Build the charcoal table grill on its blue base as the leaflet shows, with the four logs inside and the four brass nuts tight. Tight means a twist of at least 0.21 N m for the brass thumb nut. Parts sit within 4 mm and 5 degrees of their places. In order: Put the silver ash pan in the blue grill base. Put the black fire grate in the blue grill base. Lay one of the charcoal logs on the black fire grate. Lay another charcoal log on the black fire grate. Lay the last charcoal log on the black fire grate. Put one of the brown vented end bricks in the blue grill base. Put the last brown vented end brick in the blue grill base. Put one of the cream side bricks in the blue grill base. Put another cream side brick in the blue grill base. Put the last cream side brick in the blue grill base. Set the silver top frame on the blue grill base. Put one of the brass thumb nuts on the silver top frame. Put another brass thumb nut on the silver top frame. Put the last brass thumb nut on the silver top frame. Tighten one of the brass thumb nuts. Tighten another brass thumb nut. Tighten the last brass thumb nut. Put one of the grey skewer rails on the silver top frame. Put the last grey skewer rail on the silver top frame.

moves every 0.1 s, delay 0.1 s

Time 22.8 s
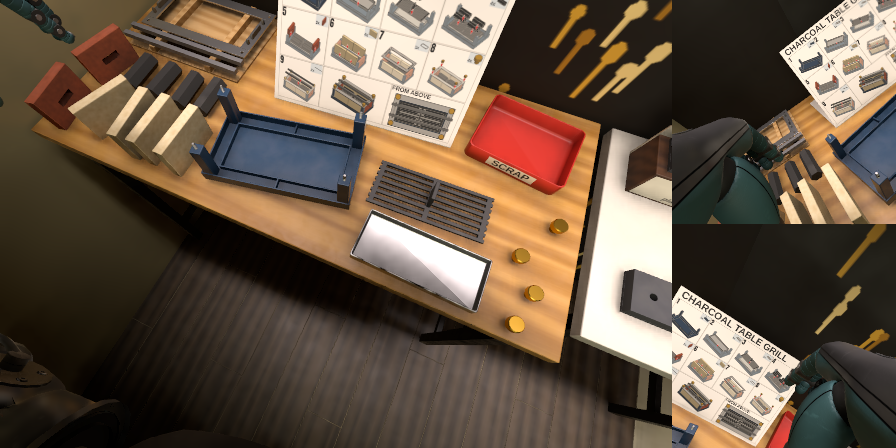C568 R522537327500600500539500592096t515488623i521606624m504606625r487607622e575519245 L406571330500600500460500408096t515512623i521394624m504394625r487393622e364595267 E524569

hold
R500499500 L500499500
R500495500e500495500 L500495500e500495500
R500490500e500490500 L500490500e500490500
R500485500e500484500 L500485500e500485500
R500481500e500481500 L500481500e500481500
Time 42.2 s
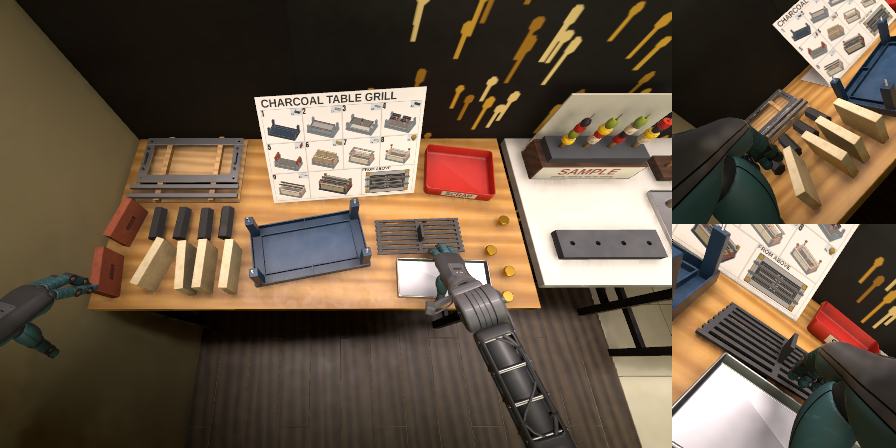C566 R562694300500600502503498600096t515481619i521613620m504613622r487614617e591637189 L381644269500600500476500403096t515512623i521394624m504394625r487393622e395623164 E489566

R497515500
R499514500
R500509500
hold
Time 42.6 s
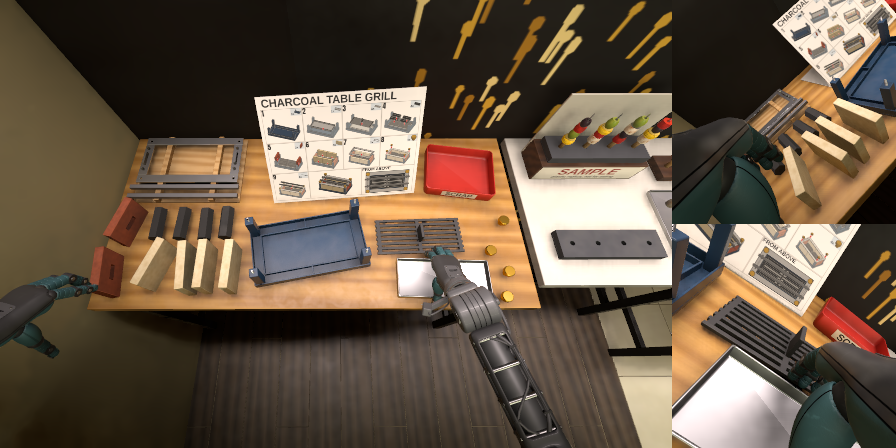C566 R561700300499600502503498600096t515481619i521613620m504613622r487614617e590638190 L381644269500600500476500403096t515512623i521394624m504394625r487393622e395623164 E489566

hold
R502496500
R504491500
R512487501
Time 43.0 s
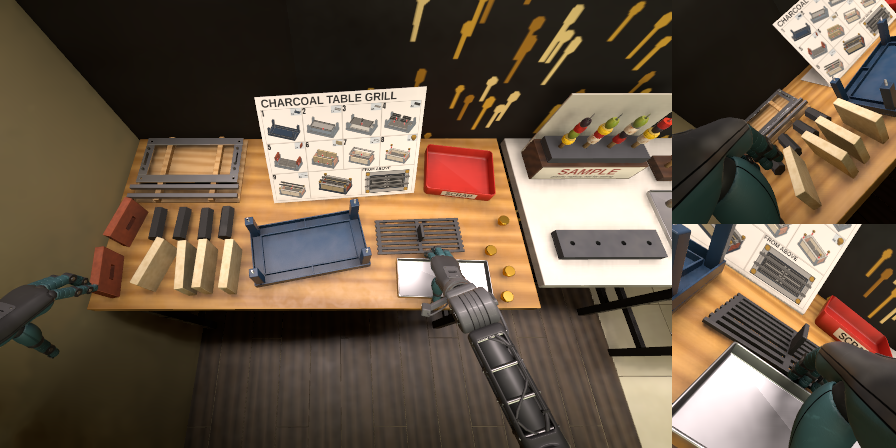C566 R562699300499600502503498600096t515481619i521613620m504613622r487614617e591638190 L380644269500600500476500403096t515512623i521394624m504394625r487393622e395623164 E489566

R518486502
R518490502
R512494502
R506498501
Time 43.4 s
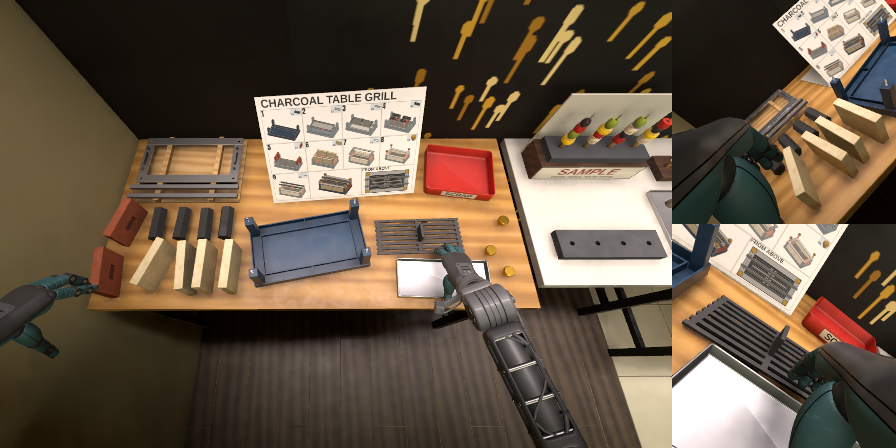C566 R568694301499600502503498600096t515481619i521613620m504613622r487614617e596636190 L381644269500600500476500403096t515512623i521394624m504394625r487393622e395623164 E489566

R503499500
hold
hold
R500507500
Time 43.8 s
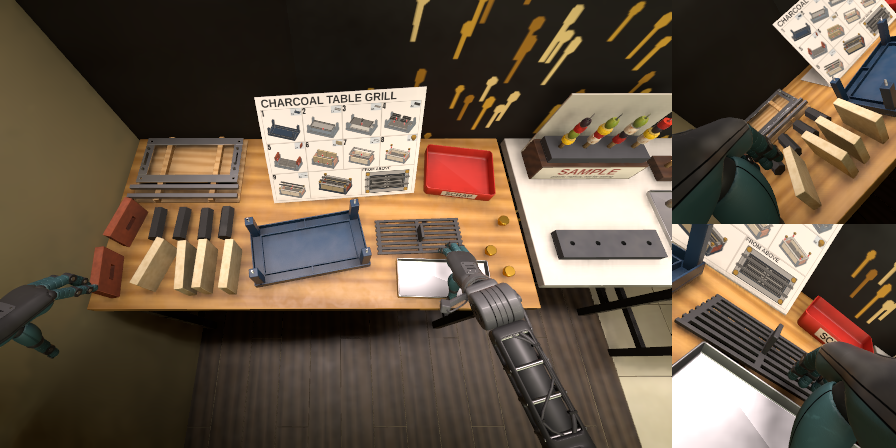C566 R569694301499600502503498600096t515481619i521613620m504613622r487614617e596635190 L381644269500600500476500403096t515512623i521394624m504394625r487393622e395623164 E489566

R500514499500501499500
R500517499
R499514500500500500500
R500508500
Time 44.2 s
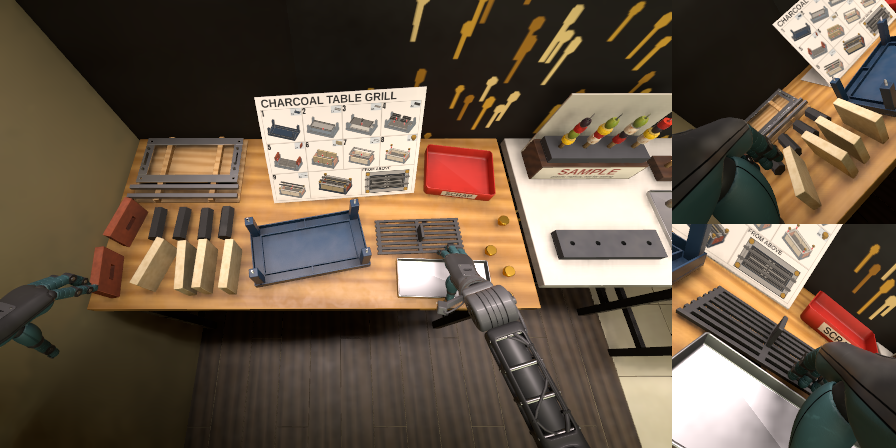C566 R569699301500600502503498600096t515481619i521613620m504613622r487614617e594636190 L380644269500600500476500403096t515512623i521394624m504394625r487393622e395623164 E489566

hold
R500500500
hold
Rt499498500i500495503m500492503r500494504
Rt500508504i501488504m500488502r499488503
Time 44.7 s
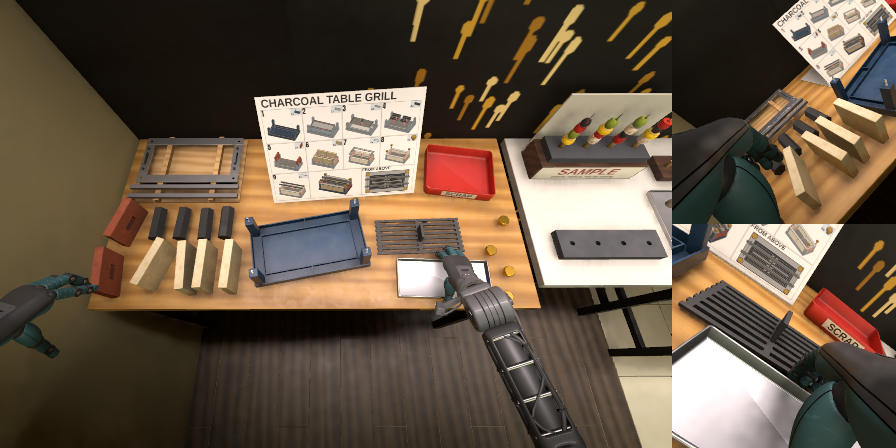C566 R569701301500600502503498600096t515481619i521613620m504613622r487613618e594636190 L381644269500600500476500403096t515512623i521394624m504394625r487393622e395623164 E489566

Rt501513505i501488504m500488502r499488503
Rt502511504i500488503m500488501r500488503
Rt502509503i500488503m500488501r500488502
Rt502510503i500488502m499488500r500488502
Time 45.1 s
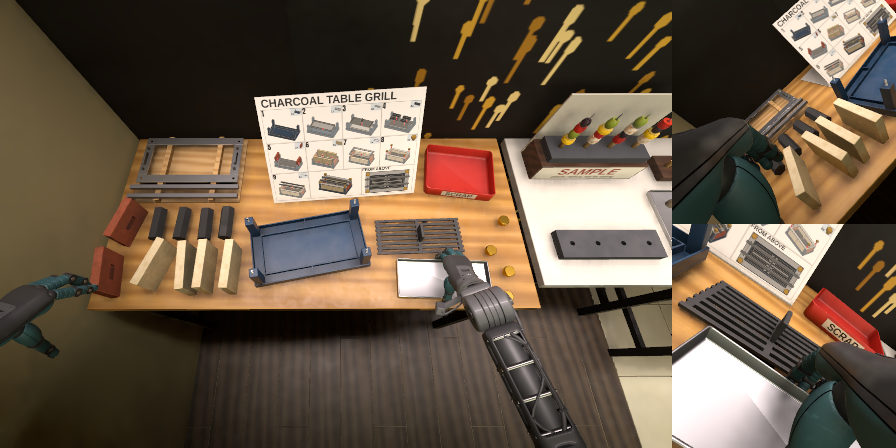C566 R569701301500600502503498600096t516484621i522601625m504600624r487600622e594636190 L381644269500600500476500403096t515512623i521394624m504394625r487393622e395623164 E489566

Rt501517504i500488502m499488500
Ri500488502m500488500r501494501
Rt499518504
Rt498517504
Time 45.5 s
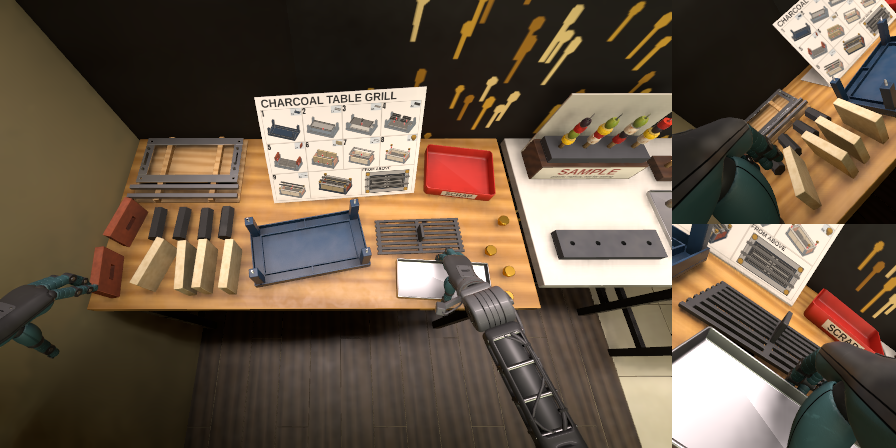C566 R569700301500600502503498600096t518483621i522599625m503598625r486598622e595636190 L381644269500600500476500403096t515512623i521394624m504394625r487393622e395623164 E489566

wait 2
R500496500
R500491500
R500483501
R500475501
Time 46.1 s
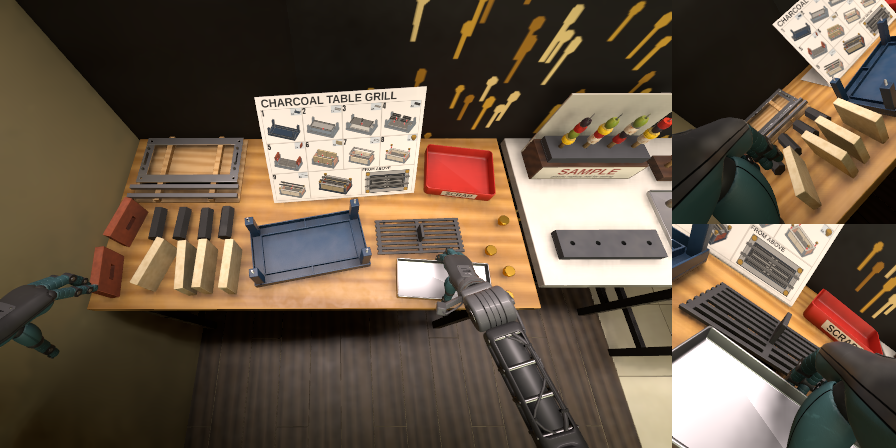C566 R569698300500600501503499600096t518483621i522599625m503598625r487598623e595636190 L380644269500600500476500403096t515512623i521394624m504394625r487393622e395623164 E489566

R498462501
R493453502
R482451505500498500500
R471454508500497500500e497508520
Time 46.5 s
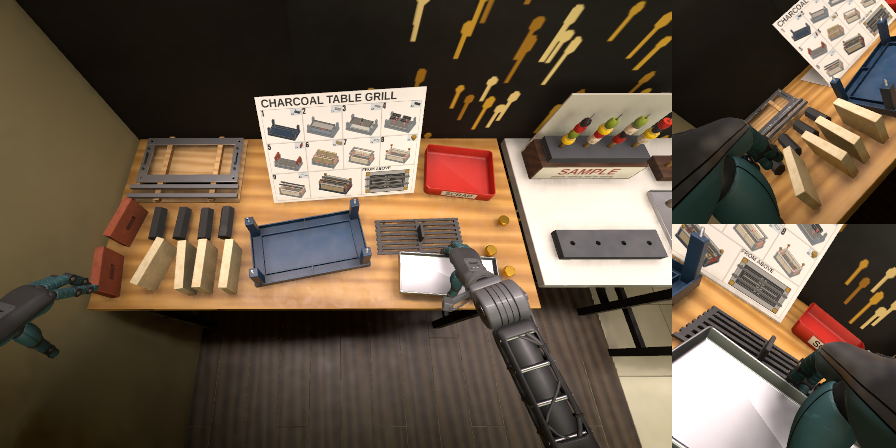C566 R567682301500600502503498600096t518483621i522599625m503598625r487598623e596636191 L381644269500600500476500403096t515512623i521394624m504394625r487393622e395623164 E489566

R461461511500497500500e490513528
R455469512500496500500
R450476512499495500500
R448480513500495500500
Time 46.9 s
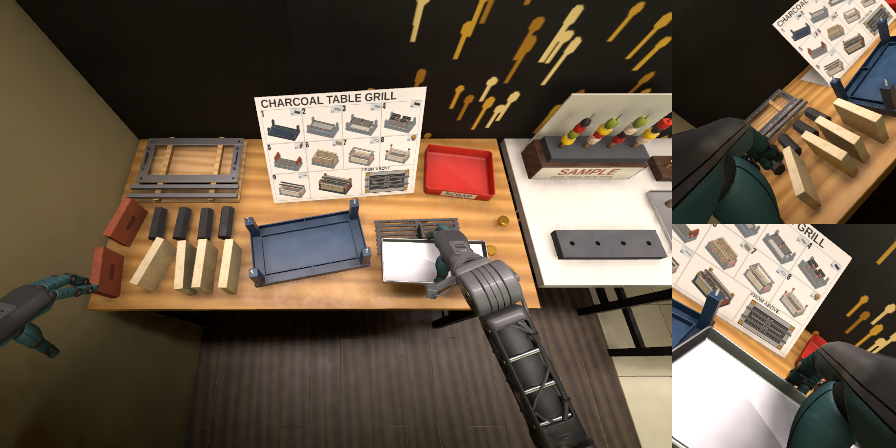C566 R550667305500600502497498600096t518483621i522599625m503598625r487598623e590642203 L380644269500600500476500403096t515512623i521394624m504394625r487393622e395623164 E489566

R446485514500495500500
R445489513500495501500e482508541
R445492514500495501500e491503547
R447495514500495500500e488501546
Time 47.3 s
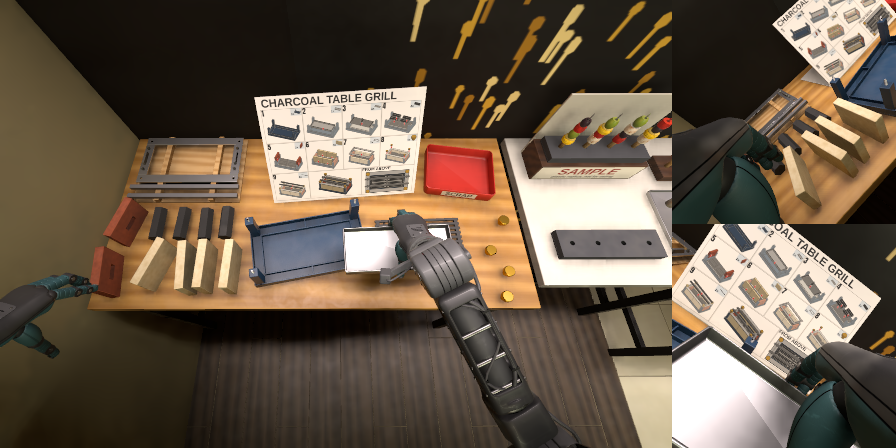C566 R527661311499600502490498599096t518483621i522599625m503598625r487597623e581645221 L380644269500600500476500403096t515512623i521394624m504394625r487393622e395623164 E489566

R445497514500495500500e482499544
R444498513500495501500e485495547
R445499514500495501500e489489552
R446502513500495500500e488485553
